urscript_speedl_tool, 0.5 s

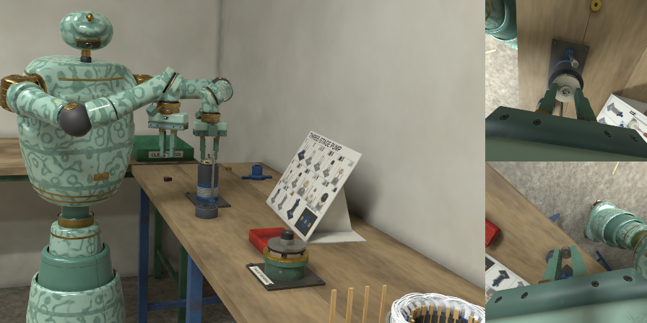R -208 337 1693, 0 100 0, -97 0 24, 19. L -97 398 1970, 0 100 0, 95 0 30, 33. Base. Camera 1412, 1 20 98, 100 -5 0

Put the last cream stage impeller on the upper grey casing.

speedl(in_tool([0.000, 0.000, 0.000, 0.00, 0.00, 0.00]), a=5) # right
rq_move(253) # right
speedl(in_tool([-0.001, 0.000, -0.044, 0.00, 0.00, 0.00]), a=5) # left
rq_move(176) # left
set_base([0.000, 0.000, 0.000])
